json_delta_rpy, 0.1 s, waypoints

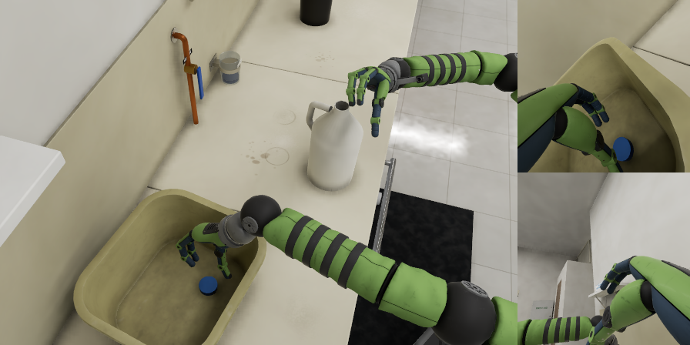R 660 -82 346, 0 98 -18, 50 15 85, 90, tips 15 -12 143, 23 93 144, 6 94 144. L 913 220 86, 3 19 -98, -99 11 -1, 69, tips 15 3 145, 23 -82 144, 6 -82 144. Camera 652 682 1039, 19 -61 -77, -95 -31 0

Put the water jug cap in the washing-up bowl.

{"right": {"position": {"x": 0.1, "y": 0.1, "z": 0.0}, "rotation": {"roll": -0.3, "pitch": -0.2, "yaw": 0.0}, "grip": 0.77, "thumb": {"thumb_x": -0.2, "thumb_y": -0.4, "thumb_z": -0.1}, "index": {"index_x": 0.2, "index_y": 0.6, "index_z": 0.1}, "middle": {"middle_x": -0.1, "middle_y": 0.2, "middle_z": 0.0}}, "left": {"position": {"x": -23.5, "y": -18.4, "z": 96.5}, "rotation": {"roll": 0.0, "pitch": 0.1, "yaw": 0.0}, "grip": 0.62, "thumb": {"thumb_x": 0.0, "thumb_y": 0.6, "thumb_z": -0.5}, "index": {"index_x": 0.0, "index_y": -2.9, "index_z": -0.1}, "middle": {"middle_x": 0.0, "middle_y": -3.0, "middle_z": -0.1}}}
